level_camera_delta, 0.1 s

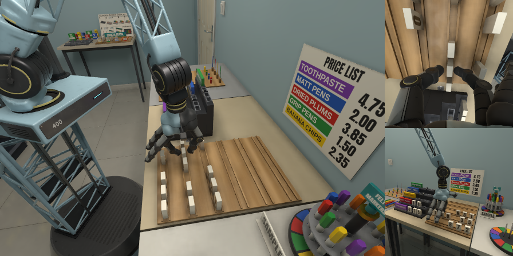R -47 466 478, 5 100 1, -99 6 -14, 22, tips 0 -24 176, 30 125 157, 0 22 178, -30 124 157. Base. Camera 525, -2 61 79, 100 3 0

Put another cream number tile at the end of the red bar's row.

R500500500500500500499t500502500i500500500m500498500r500500500 B500500500
